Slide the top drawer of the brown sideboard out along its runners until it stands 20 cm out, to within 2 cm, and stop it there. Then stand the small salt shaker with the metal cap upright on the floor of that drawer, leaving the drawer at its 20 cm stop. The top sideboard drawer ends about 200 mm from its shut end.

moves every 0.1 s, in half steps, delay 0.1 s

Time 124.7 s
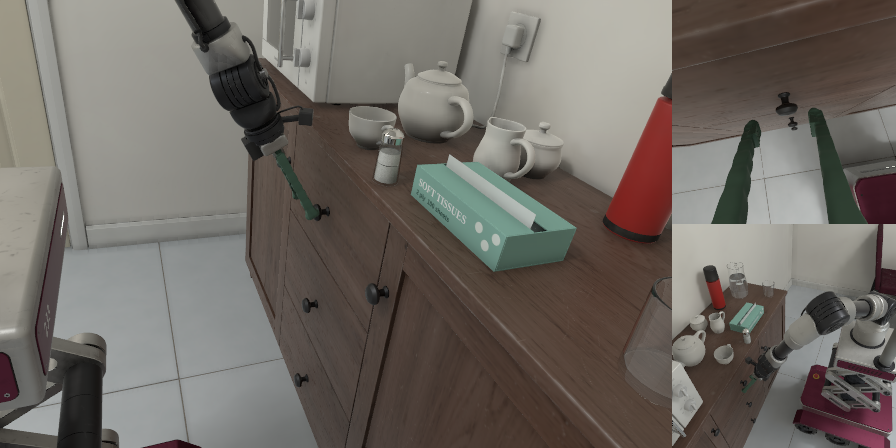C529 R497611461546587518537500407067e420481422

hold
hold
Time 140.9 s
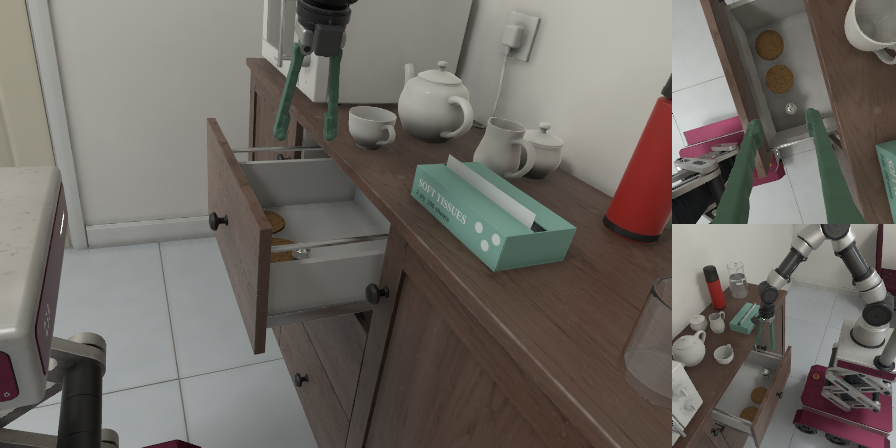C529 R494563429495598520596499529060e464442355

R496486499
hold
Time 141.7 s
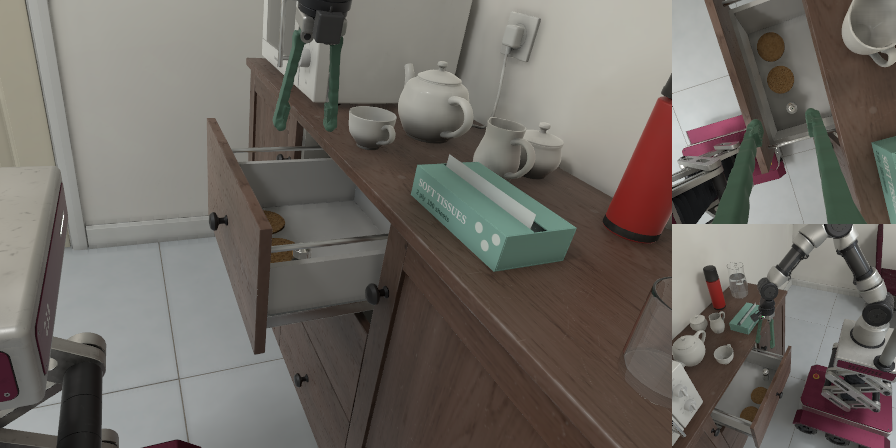C529 R493560429494598520596500529060e463440353

hold
hold
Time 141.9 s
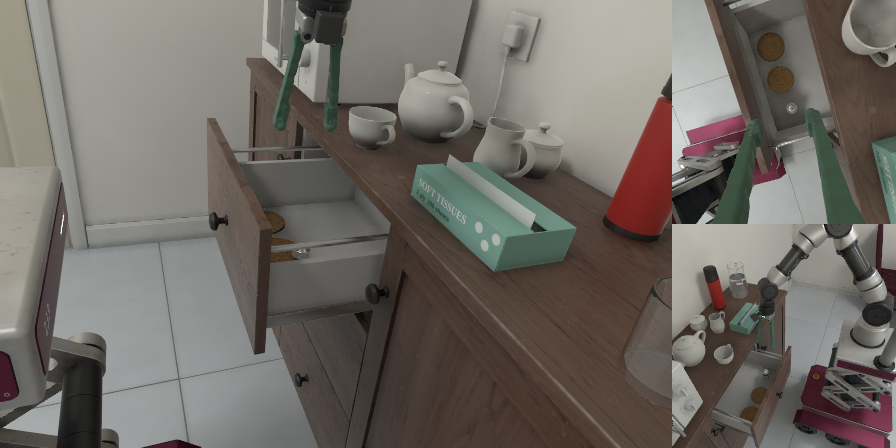C529 R493560429494598520596500529060e463440353

hold
hold
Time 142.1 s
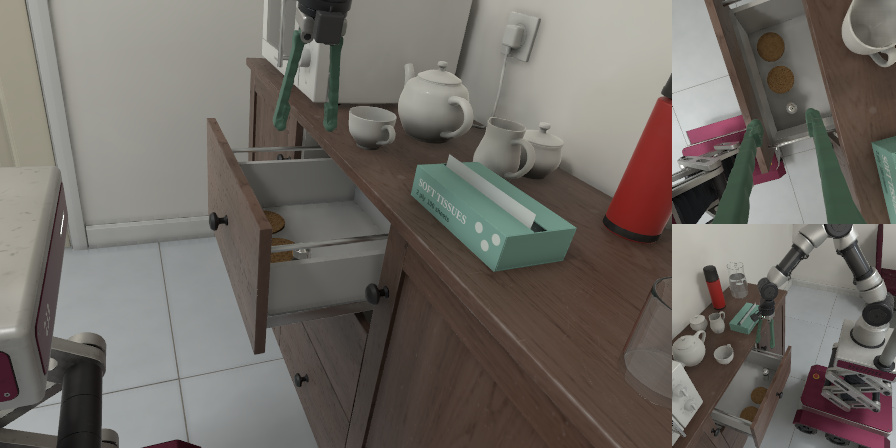C529 R493560429494598520596500529060e463440353

hold
hold
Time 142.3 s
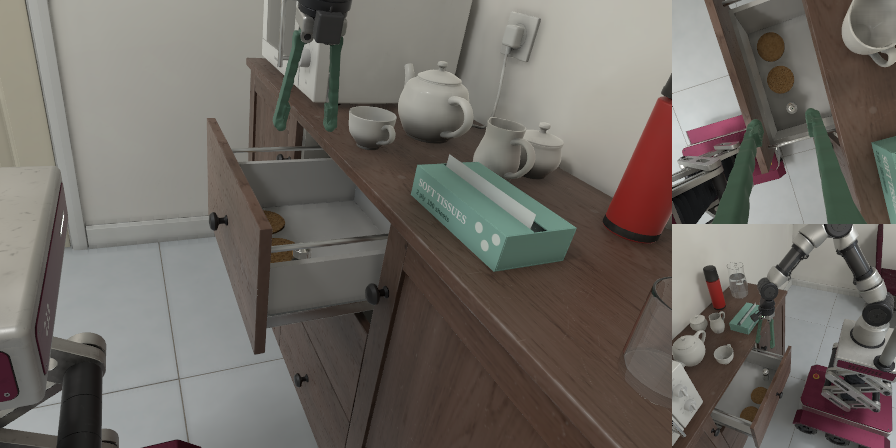C529 R493560429494598520596500529060e463440353

hold
hold
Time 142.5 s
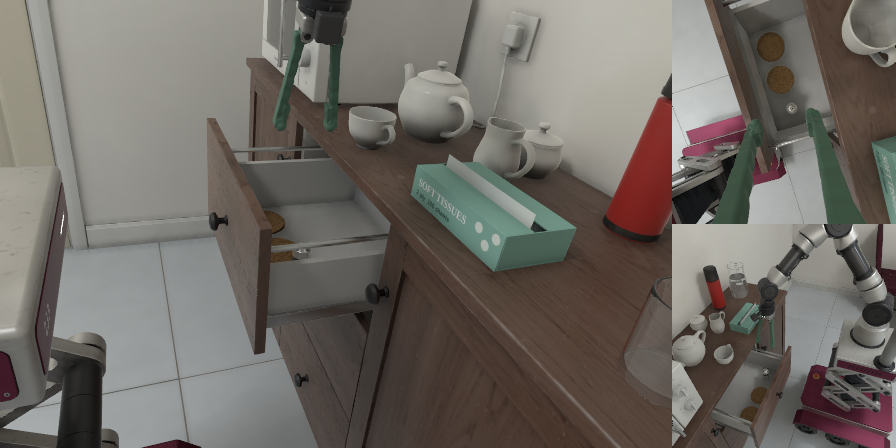C529 R493560429494598520596500529060e463440353

done
